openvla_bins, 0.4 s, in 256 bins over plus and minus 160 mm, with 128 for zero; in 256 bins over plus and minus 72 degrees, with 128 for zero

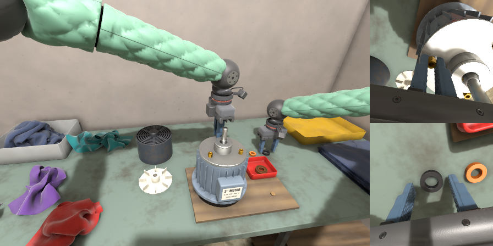R 391 125 857, 0 87 50, -99 7 -11, 52. L 117 36 636, 0 86 50, 23 49 -84, 12. Camera 567, 0 -86 -50

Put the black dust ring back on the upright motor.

128 135 131 128 128 128 121 128 131 129 128 128 128 0
